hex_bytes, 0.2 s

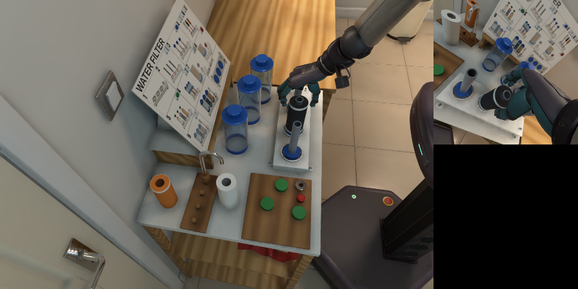R 181 695 620, 1 100 -1, -98 1 21, 66, tips 15 6 124, 23 87 125, 6 88 125, -10 40 66, -22 39 60. Base. Camera 868, -8 82 57, 100 9 0

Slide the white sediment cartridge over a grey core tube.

8EA87D67C8048037C64ED800800800800800800800800800800800800800800800800800800
